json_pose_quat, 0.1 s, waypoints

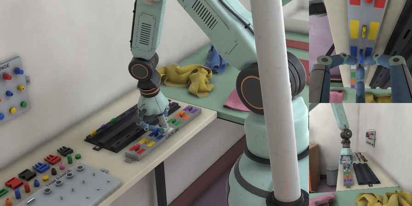R 349 -233 32, -4 -20 -98, 75 -66 10, 16, tips 0 -16 133, 14 9 133, -13 8 133. Base. Camera -176 1067 855, 34 -82 -46, -94 -34 -7
{"arm": {"position": [0.349, -0.233, 0.032], "rotation": [0.085, 0.909, 0.405, -0.061], "gripper": 0.016, "thumb": [0.000, -0.016, 0.133], "index": [0.014, 0.009, 0.133], "middle": [-0.013, 0.008, 0.133]}, "base": [0.000, 0.000, 0.000]}

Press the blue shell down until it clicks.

{"arm": {"position": [0.349, -0.233, 0.033], "thumb": [0.000, -0.016, 0.132], "index": [0.014, 0.008, 0.133], "middle": [-0.014, 0.008, 0.133]}, "base": [-0.001, 0.000, 0.000]}
